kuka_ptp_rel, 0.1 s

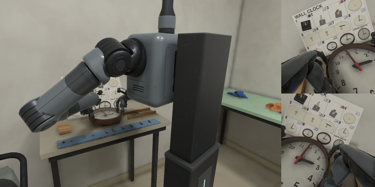R joints 17 45 -58 121 1 -76 99, 484 -97 58, 8 25 -96, 92 -38 -2, 27, tips 18 17 107, 27 77 108, 6 44 75, -13 41 66. L joints 24 50 -55 115 21 -55 71, 529 93 58, -3 -26 -96, -100 6 2, 28, tips 17 -16 107, 27 -77 109, 6 -43 74, -13 -40 67. Torso joints 749. Base. Camera -386 535 483, 70 -66 -27, -68 -73 1

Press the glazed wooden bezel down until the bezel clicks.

R: GRIP(32.9)
R: SET_thumb({thumb_x 0.0, thumb_y -3.1, thumb_z 2.0})
R: SET_index({index_x 0.2, index_y 3.1, index_z 2.9})
L: GRIP(31.4)
L: SET_thumb({thumb_x -0.4, thumb_y 2.9, thumb_z 2.7})
L: SET_index({index_x 0.2, index_y -3.2, index_z 1.9})
